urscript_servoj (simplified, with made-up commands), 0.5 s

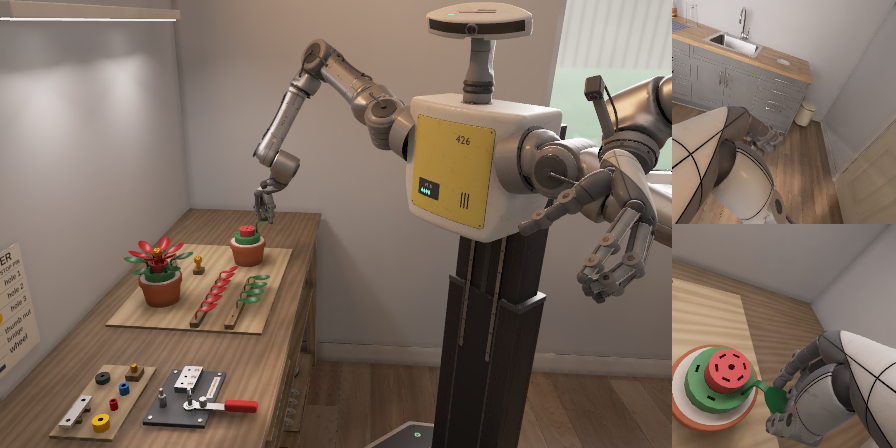R joints 58 119 -119 110 -141 41 -55, 176 -725 156, -5 0 -100, 10 -100 -1, 15, tips 15 31 135, 26 77 136, 6 48 125, -13 67 132. L joints 2 75 48 130 -113 100 -72, 457 450 548, 68 -37 -63, -37 -92 13, 104, tips 9 10 133, 25 -112 135, 6 -113 135, -11 -113 131. Torso joints 827. Base. Camera 986 729 785, -56 -74 -37, -80 60 2
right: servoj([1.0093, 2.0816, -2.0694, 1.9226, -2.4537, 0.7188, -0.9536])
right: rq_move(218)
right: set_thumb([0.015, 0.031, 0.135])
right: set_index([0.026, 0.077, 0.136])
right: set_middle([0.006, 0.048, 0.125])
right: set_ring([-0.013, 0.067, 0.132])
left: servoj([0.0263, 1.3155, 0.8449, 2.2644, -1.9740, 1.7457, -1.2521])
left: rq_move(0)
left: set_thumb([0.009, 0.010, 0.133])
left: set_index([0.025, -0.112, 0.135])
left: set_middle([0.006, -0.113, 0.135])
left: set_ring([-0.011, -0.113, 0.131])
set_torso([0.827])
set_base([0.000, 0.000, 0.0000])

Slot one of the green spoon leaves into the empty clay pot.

right: servoj([1.0060, 2.0597, -2.0814, 1.9196, -2.4755, 0.7203, -0.9171])
right: rq_move(254)
right: set_thumb([0.016, 0.037, 0.134])
right: set_index([0.025, 0.074, 0.136])
right: set_ring([-0.012, 0.065, 0.131])
left: servoj([0.0267, 1.3160, 0.8439, 2.2643, -1.9743, 1.7455, -1.2517])
set_base([0.000, 0.000, 0.0004])
